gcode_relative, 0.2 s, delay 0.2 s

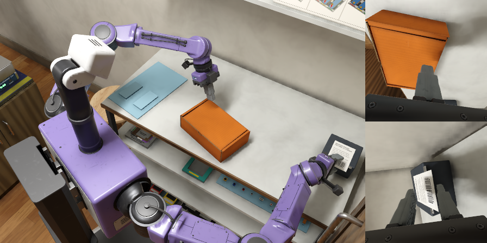R 715 -439 93, 89 -9 -44, -45 -13 -88, 40. L 566 44 135, 2 -38 -93, 100 3 1, 0. Base. Camera -122 -623 1131, 40 49 -77, 77 -63 0

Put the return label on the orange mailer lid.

G4 P0
